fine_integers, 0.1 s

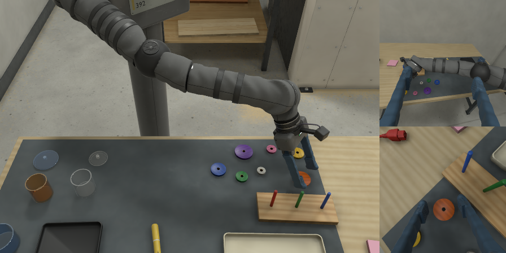R 793 27 887, 48 14 -87, 27 -96 0, 62. L 426 82 1287, 58 -71 -41, -78 -62 -4, 124. Camera 1035 -547 1654, -55 41 -73, 60 80 -1
79266,2732,88718,-29403,-4093,-7810,6244,42560,8184,128672,20730,-10358,13708,12400

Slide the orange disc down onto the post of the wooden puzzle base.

79267,2723,87373,-29396,-4085,-7839,6188,42554,8185,128678,20725,-10360,13709,12400
